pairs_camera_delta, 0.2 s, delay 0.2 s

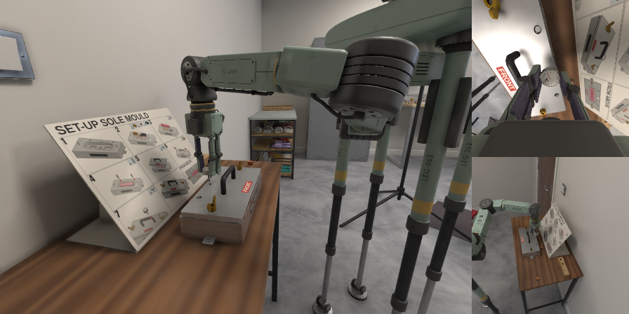R -78 27 583, 4 95 30, -87 -11 48, 34. Base. Camera 1109, -4 -96 -29

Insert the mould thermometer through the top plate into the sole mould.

position x=+0 y=+3 z=+1 rotation rx=+0.0 ry=-0.1 rz=+0.1 grip=-34 | base forward=+0 left=+0 turn_left=+0.0
